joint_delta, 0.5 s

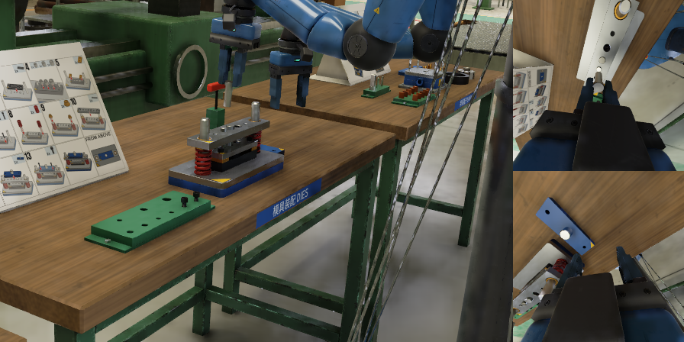R joints 4 -7 111 0 -105 46, 388 -236 130, -1 0 -100, -77 -64 1, 65. L joints -27 17 99 -1 -112 -75, 489 9 221, 6 -1 -100, -98 20 -6, 21. Torso joints 830. Base. Camera 203 1577 529, 13 -94 -30, -99 -16 7

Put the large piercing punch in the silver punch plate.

L449519397519551501479
